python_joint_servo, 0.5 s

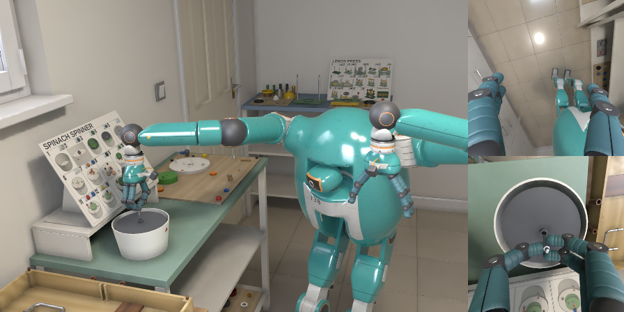R joints 124 18 112 66 82 89 110, 595 -434 139, 11 5 -99, 97 22 12, 0, tips 0 -10 130, 12 8 131, -12 3 129. L joints 109 87 -57 117 -64 105 -28, 390 260 235, 0 0 -100, 0 -100 0, 126, tips 0 75 145, 12 -74 147, -12 -74 147. Torso joints 434. Base. Camera 1492 643 775, -75 -57 -33, -59 80 -5
right.servo_j([2.164, 0.312, 1.955, 1.154, 1.437, 1.560, 1.927])
right.gripper.move(0.000)
right.move_thumb(0.000, -0.010, 0.130)
right.move_index(0.012, 0.008, 0.131)
right.move_middle(-0.012, 0.003, 0.129)
left.servo_j([1.909, 1.511, -1.002, 2.049, -1.118, 1.832, -0.497])
left.gripper.move(0.126)
left.move_thumb(0.000, 0.075, 0.145)
left.move_index(0.012, -0.074, 0.147)
left.move_middle(-0.012, -0.074, 0.147)
torso.move(0.434)
base.move(0.000, 0.000, 0.000)

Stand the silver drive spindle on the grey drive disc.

right.servo_j([2.148, 0.314, 1.957, 1.131, 1.431, 1.566, 1.944])
right.move_thumb(0.000, -0.008, 0.129)
right.move_index(0.012, 0.003, 0.128)
right.move_middle(-0.012, 0.003, 0.130)
